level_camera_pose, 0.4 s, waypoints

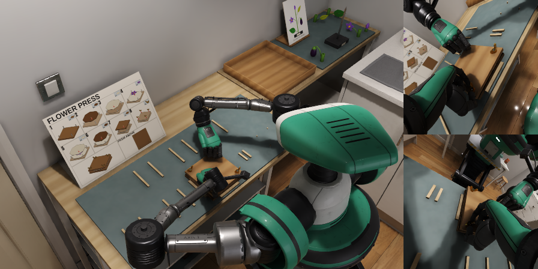R 41 1127 997, -1 100 0, 47 0 -88, 7, tips 18 31 106, 18 63 108, 6 44 74, -10 40 66, -22 39 60. L 36 1125 818, 1 100 -1, 21 -1 -98, 7, tips 18 -31 106, 18 -63 107, 6 -43 74, -10 -40 66, -22 -39 60. Base. Camera 1173, 0 71 70, 100 0 0
R510782499499600500547500412007t500500500i500500500m500500500r500500500l500500500 L509781455501600499521499402007t500500500i500500500m500500500r500500500l500500500 B500500500

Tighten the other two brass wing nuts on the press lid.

L509781454501600500513499401006t499500501i499500500
